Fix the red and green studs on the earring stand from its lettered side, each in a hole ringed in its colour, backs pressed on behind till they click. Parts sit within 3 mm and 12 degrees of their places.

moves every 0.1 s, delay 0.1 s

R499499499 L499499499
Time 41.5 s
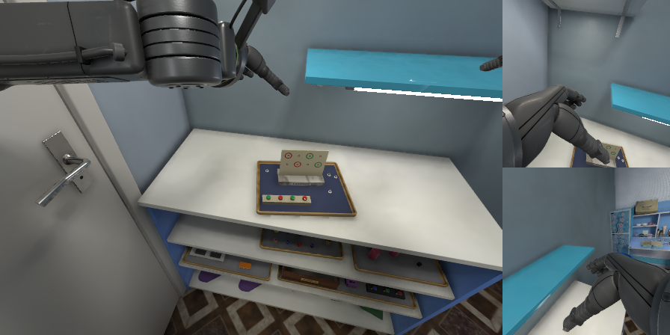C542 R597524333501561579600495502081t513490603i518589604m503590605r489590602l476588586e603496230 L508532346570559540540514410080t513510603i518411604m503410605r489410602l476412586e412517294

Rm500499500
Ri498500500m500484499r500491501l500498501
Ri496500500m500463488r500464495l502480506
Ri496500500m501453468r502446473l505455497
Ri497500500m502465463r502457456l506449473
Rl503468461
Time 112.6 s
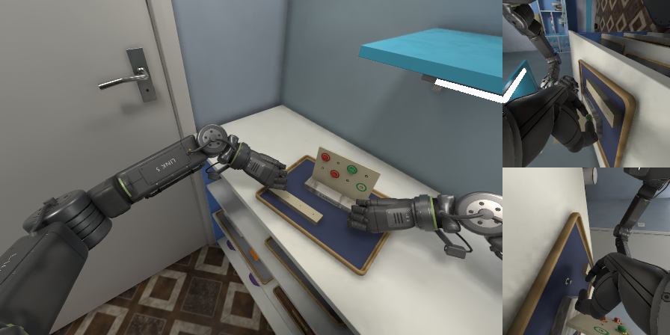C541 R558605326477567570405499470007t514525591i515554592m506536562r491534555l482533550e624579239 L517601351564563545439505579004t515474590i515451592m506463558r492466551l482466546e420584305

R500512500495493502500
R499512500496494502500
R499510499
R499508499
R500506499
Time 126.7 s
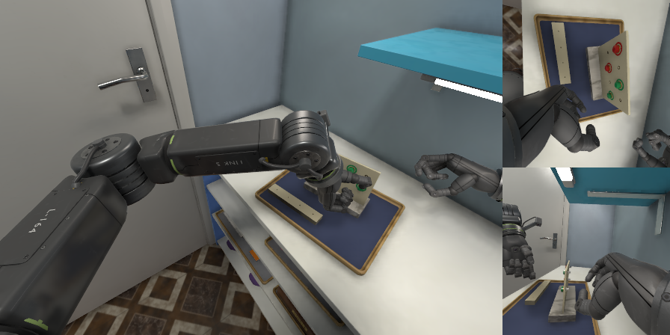C541 R584581332421561509471450582007t514525590i515554592m505536562r492534556l482533550e625565236 L551580324595531498530408476014t514480591i514442592m505463562r492467556l483467550e444558316

hold
hold
hold
hold
hold
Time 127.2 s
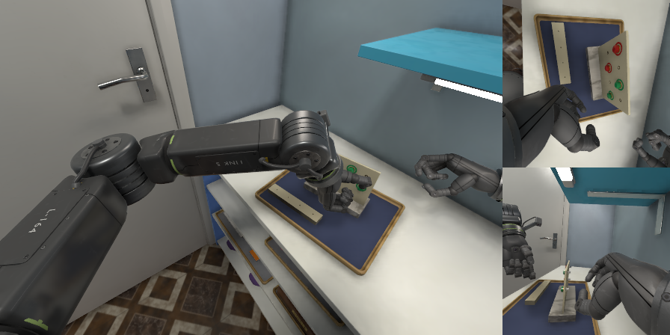C541 R584581332421561509471450582007t514525590i515554592m505536562r492534556l482533550e625565236 L551580324595531498530408476014t514480591i514442592m505463562r492467556l483467550e444558316

done
